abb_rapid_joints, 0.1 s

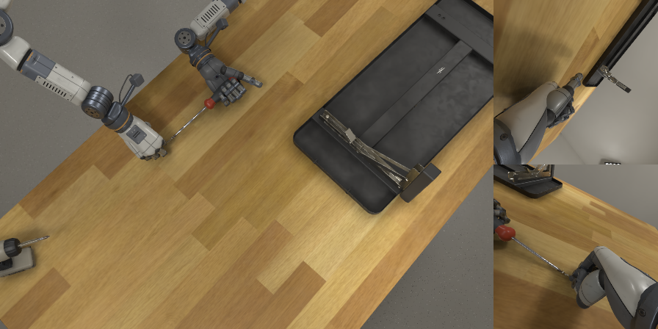R joints 82 14 -121 76 -102 17 -141, 467 72 12, -17 20 -96, 76 65 0, 0, tips 21 44 80, 18 46 124, 6 44 75, -10 40 66, -23 38 60. L joints -9 36 -46 110 118 87 86, 373 292 86, 79 44 43, -21 -46 86, 0, tips 66 -95 80, 22 -36 65, 5 -33 66, -12 -32 66, -28 -38 70. Torso joints 690. Camera 956 315 1205, -33 -2 -94, 4 100 -3
T_ROB_R: MoveAbsJ [81.6,13.9,-120.9,76.4,-101.7,16.9,-141.4], vmax, fine, tool0;
T_ROB_R: g_MoveTo 0.0;
T_ROB_R: Set_thumb [21.2,43.8,80.3];
T_ROB_R: Set_index [17.7,45.6,123.7];
T_ROB_R: Set_middle [5.9,43.8,74.6];
T_ROB_R: Set_ring [-9.9,40.5,66.1];
T_ROB_R: Set_little [-22.6,38.5,59.9];
T_ROB_L: MoveAbsJ [-8.6,36.4,-45.9,110.1,117.8,87.3,86.1], vmax, fine, tool0;
T_ROB_L: g_MoveTo 0.0;
T_ROB_L: Set_thumb [66.0,-95.1,79.8];
T_ROB_L: Set_index [21.7,-35.8,65.1];
T_ROB_L: Set_middle [4.5,-33.0,66.3];
T_ROB_L: Set_ring [-11.8,-32.0,66.3];
T_ROB_L: Set_little [-27.6,-37.7,69.5];
Set_torso [689.7];

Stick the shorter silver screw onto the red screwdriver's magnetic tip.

T_ROB_R: Set_thumb [20.7,43.7,80.8];
T_ROB_R: Set_index [17.3,48.0,124.3];
T_ROB_R: Set_middle [5.7,43.6,74.1];
T_ROB_R: Set_ring [-10.3,39.8,66.6];
T_ROB_R: Set_little [-22.5,38.5,59.8];
T_ROB_L: MoveAbsJ [-8.5,36.4,-45.7,110.3,118.0,87.3,85.9], vmax, fine, tool0;
T_ROB_L: Set_thumb [64.1,-96.0,80.1];
T_ROB_L: Set_index [21.9,-39.1,59.4];
T_ROB_L: Set_middle [5.0,-37.0,59.4];
T_ROB_L: Set_ring [-10.9,-33.5,62.0];
T_ROB_L: Set_little [-27.6,-37.7,67.5];
